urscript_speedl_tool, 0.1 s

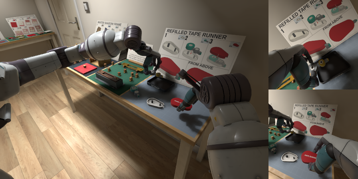R 177 395 448, -37 87 32, 65 0 76, 23, tips 22 28 153, 22 87 154, 9 55 79. L 80 399 754, 0 100 0, -72 0 -69, 20, tips 25 -30 134, 25 -85 136, 9 -56 78. Camera 466, -4 57 82, 100 7 0

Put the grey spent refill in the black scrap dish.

speedl(in_tool([0.000, 0.000, 0.000, 0.00, 0.00, 0.00]), a=5) # right
rq_move(239) # right
set_thumb([0.000, 0.000, 0.000]) # right
set_index([0.000, 0.000, 0.000]) # right
set_middle([0.000, 0.000, 0.000]) # right
speedl(in_tool([0.077, -0.005, 0.050, 0.00, 0.00, 0.04]), a=5) # left
rq_move(245) # left
set_thumb([0.000, 0.000, 0.000]) # left
set_index([0.000, 0.000, 0.000]) # left
set_middle([0.000, 0.000, 0.000]) # left
